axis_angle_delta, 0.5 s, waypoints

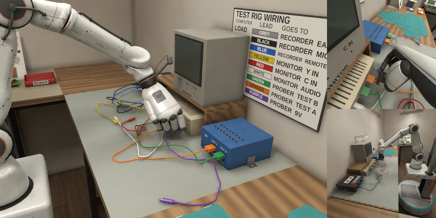R 653 17 33, 38 17 -91, 1 -98 -18, 0, tips 25 54 154, 26 78 157, 9 64 89, -14 61 80, -32 59 73. Base. Camera 213 -801 519, 39 83 -40, 91 -42 0

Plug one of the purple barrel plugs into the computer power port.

position: 0.6 0.1 -0.2; rotation: 0.55 0.83 0.12 6.3; gripper: 0.0; thumb: 0.3 2.3 -1.4; index: 0.5 -2.3 -1.6; middle: 0.0 0.0 0.0; ring: 0.0 0.0 0.0; little: 0.1 0.0 -0.1
base: 0.0 0.0 0.0
